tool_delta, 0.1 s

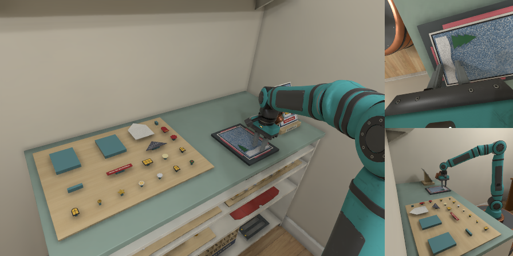R 327 599 807, 0 100 0, -59 0 81, 30. Camera 1417, 4 55 83, 100 -8 0

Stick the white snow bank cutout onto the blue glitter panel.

R500500500500500500470
